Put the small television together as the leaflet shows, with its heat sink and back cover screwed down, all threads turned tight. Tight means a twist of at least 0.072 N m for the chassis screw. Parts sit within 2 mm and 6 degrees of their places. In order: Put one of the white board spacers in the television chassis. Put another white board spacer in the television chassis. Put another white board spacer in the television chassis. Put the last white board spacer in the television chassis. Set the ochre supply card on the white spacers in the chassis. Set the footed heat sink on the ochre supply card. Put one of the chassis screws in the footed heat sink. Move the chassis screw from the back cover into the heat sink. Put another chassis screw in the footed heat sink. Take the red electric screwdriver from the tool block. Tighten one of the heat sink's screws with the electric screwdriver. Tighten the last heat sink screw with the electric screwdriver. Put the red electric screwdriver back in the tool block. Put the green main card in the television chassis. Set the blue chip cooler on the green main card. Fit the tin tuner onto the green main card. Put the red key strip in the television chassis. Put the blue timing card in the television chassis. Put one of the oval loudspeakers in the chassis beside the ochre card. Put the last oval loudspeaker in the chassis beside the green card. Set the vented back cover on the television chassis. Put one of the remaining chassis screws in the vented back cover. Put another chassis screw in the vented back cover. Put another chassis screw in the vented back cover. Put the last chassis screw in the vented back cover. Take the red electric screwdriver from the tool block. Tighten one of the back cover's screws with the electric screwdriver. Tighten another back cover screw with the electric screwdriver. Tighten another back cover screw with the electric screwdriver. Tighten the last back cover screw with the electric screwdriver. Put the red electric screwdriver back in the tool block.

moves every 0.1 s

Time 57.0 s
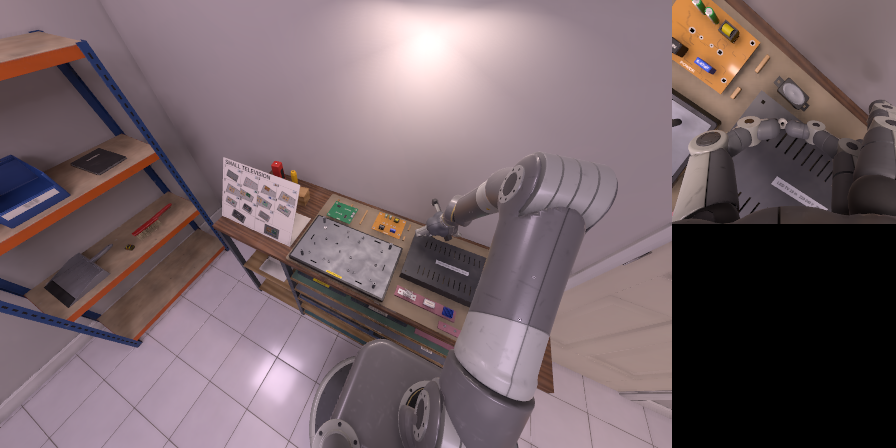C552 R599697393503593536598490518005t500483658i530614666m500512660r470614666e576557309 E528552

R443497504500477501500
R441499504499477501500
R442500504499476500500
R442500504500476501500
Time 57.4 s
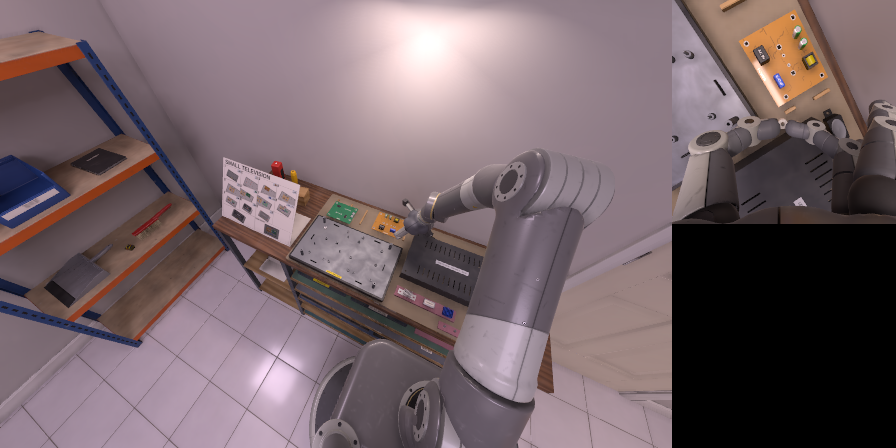C552 R572696395491594534585489552005t500483658i530614666m500512660r470614666e573555309 E528552

R443501504500477501500
R443502504500478501500
R442503504500478501500
R442505504500479500500
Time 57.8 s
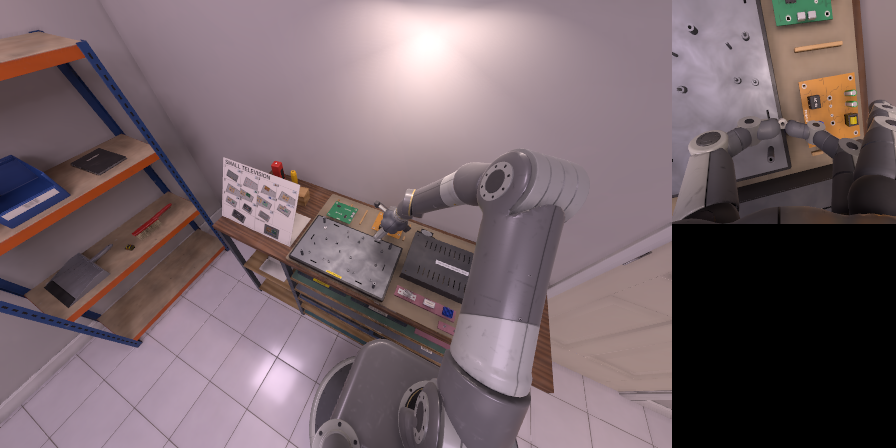C552 R546697397479594529562490578005t500483658i530614666m500512660r470614666e570557312 E528552

R445506504500481500500
R448508504500484501500
R454508504500487501500
R461509502500489500500
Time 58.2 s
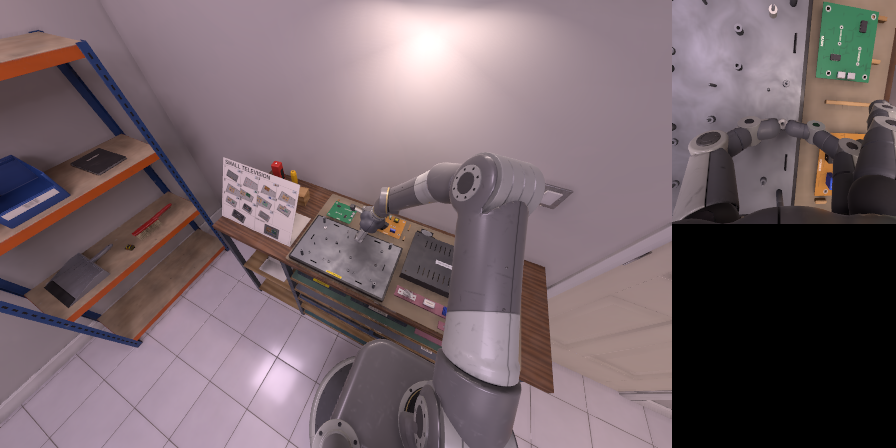C552 R524701398473594523542490590005t500483658i530614666m500512660r470614666e562563318 E528552

R468508502500491500500
R475507502500494501500
R482505501501496501500
R490502500
